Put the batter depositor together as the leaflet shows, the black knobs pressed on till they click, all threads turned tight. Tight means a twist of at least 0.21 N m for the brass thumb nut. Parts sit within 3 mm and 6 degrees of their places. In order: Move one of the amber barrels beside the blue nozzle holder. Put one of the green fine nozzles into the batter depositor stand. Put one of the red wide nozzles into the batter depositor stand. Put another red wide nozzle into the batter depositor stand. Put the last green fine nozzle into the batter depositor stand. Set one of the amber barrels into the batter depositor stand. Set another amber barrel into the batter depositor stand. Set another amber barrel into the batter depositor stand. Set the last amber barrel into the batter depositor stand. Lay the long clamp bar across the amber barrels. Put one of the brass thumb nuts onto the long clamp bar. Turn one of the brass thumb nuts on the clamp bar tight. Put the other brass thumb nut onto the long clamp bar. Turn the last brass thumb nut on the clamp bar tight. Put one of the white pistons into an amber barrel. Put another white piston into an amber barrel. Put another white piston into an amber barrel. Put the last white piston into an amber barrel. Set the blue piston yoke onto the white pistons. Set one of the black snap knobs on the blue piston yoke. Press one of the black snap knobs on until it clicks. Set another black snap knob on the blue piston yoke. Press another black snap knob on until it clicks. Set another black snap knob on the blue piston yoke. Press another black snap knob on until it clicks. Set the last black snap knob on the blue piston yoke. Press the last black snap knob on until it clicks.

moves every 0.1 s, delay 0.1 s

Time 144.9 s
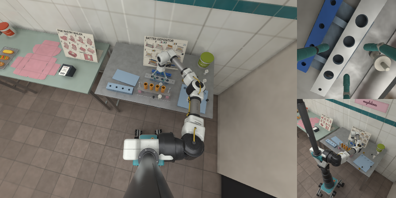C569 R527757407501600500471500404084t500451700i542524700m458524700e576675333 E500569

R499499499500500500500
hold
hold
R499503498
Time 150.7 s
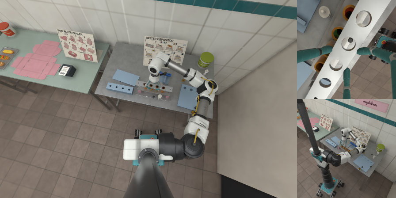C569 R509722362500600500479500402054t500460699i526516699m474516699e590665330 E500569

hold
hold
R499499501
R500499505
R502501511
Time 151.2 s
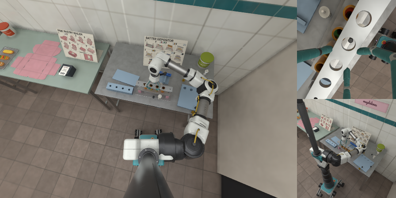C569 R509723363500600500479500402054t500460699i526516699m474516699e590665330 E500569

R503502516
R503502515
R502501512500501500500
hold
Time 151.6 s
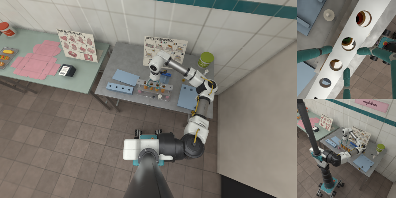C569 R510724367500600500479500402054t500460699i526516699m474516699e589665330 E500569

R500499502
R499498500
hold
hold
hold
